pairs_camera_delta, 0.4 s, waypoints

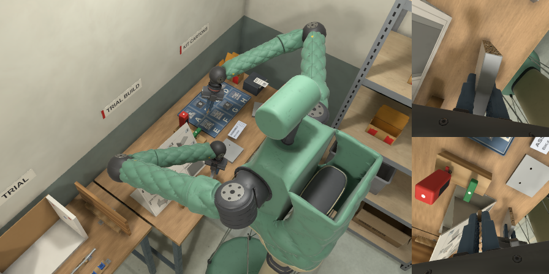R 15 -153 1941, -21 74 64, 97 12 18, 6. L 49 184 1962, -4 59 81, 94 30 -18, 16. Base. Camera 2596, 4 -59 -81

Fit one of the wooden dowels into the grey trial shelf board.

R: position x=+0 y=+0 z=+0 grip=-6 | L: position x=+0 y=+2 z=+2 rotation rx=-0.4 ry=+0.0 rz=+0.0 grip=+27 | base forward=+0 left=+0 turn_left=+0.0
